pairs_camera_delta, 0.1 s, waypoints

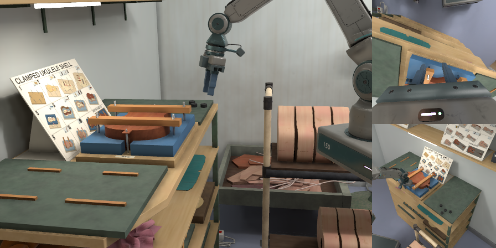R 77 -115 1433, -16 96 23, 25 27 -93, 42. Base. Camera 1346, -4 -96 -28

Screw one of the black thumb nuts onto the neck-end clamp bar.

position x=+0 y=+0 z=-1 rotation rx=-0.2 ry=-0.7 rz=+0.1 | base forward=-39 left=+3 turn_left=-7.9
